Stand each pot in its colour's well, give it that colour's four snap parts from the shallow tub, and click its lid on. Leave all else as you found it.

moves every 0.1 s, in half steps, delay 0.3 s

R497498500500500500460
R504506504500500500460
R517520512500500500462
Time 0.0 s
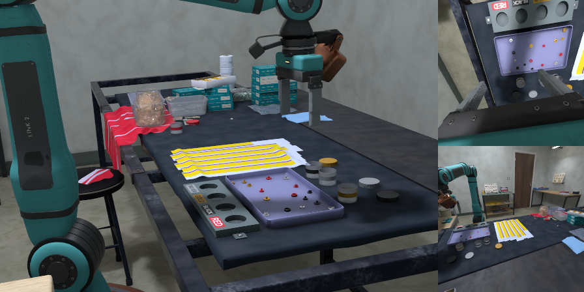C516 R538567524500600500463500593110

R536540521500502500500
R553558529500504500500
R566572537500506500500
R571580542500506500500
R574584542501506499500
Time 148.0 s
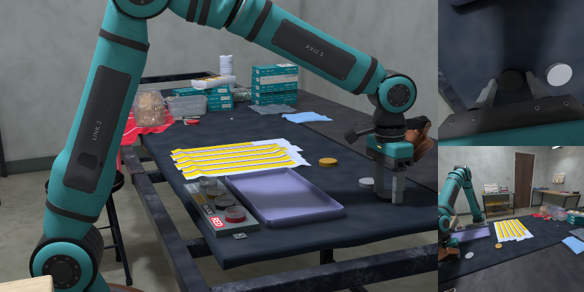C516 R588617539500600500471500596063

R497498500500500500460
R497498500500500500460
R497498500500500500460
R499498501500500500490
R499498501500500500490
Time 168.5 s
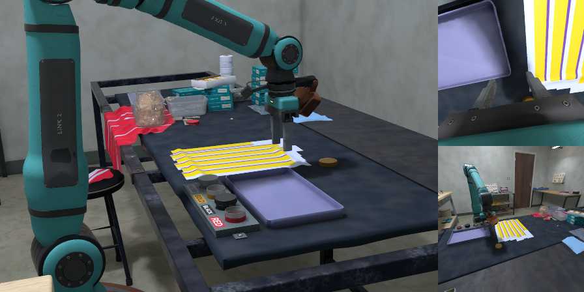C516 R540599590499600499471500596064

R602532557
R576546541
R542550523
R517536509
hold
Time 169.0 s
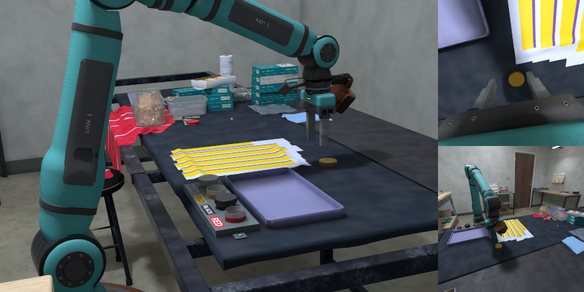C516 R563603604499600499471500596064

hold
hold
hold
hold
hold
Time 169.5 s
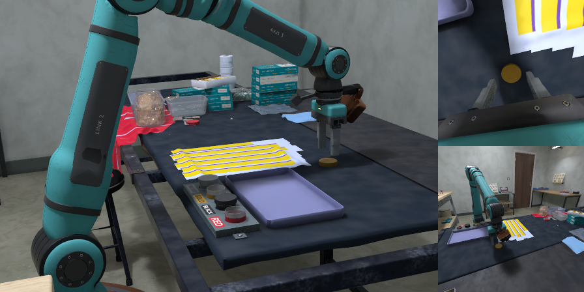C516 R567609606500600500471500596064

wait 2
R499508499
R497518497
R499532499
R499538499
R500536500
R497528500
R497516500
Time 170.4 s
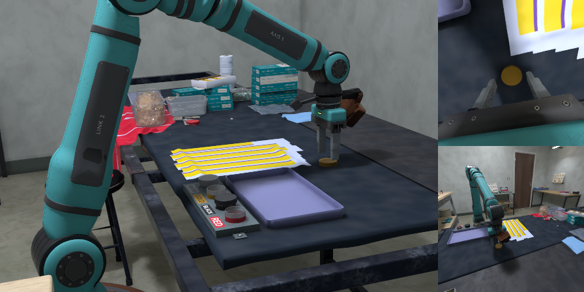C516 R567614606500600500471500596064

hold
R499500499
hold
hold
R499496499500500500460
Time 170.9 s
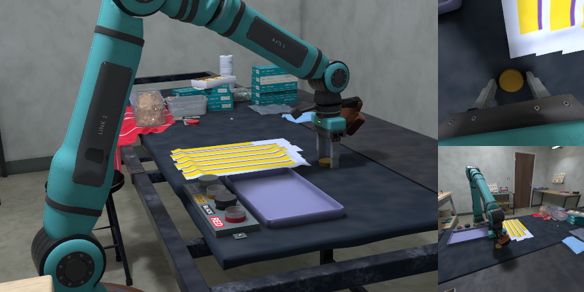C516 R567618606500600500471500596064

R499496499500500500460
R499498499500500500460
R500498500500500500490
R500498500500500500490
R500498500501500499490
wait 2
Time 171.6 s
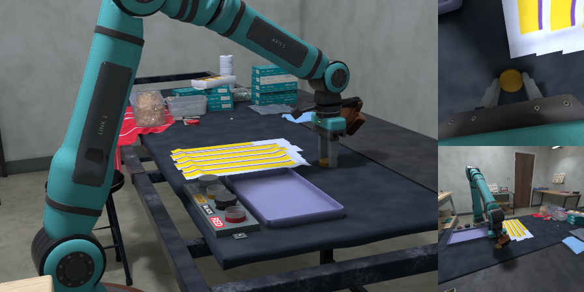C516 R567618606500600500471500596047

R499498499500500500500
hold
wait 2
R499474499
R494450497
R482418487
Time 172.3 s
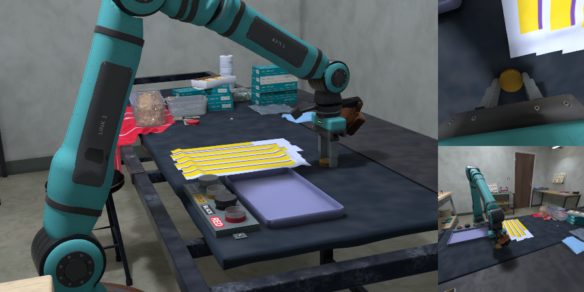C516 R567618606500600500471500596047

R464404471500500497500
R439410451501500496500
R419430433502500493500
R402456422502500493500
R396476415502500493500
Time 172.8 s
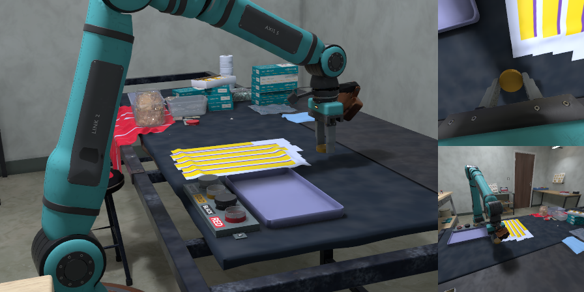C516 R562603602501600500471500596047

R393490412502500493500
R393496412503500492500
R391498413503500492500
R391498413503500492500
R391498413502500493500
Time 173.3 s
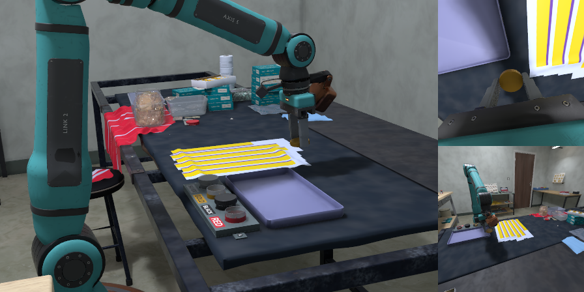C516 R541598585507600502471500596047

R393498414502500493500
R391498413500500492500
R391498413500500492500
R391498413502500493500
R393502414502500493500
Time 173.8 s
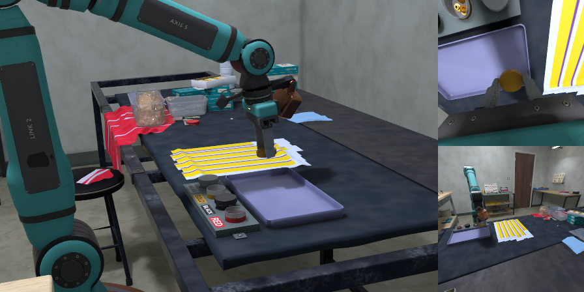C516 R519598567513599504471500596047

R397514416
R402526422500500494500
R428540442
R454546464
R479536484
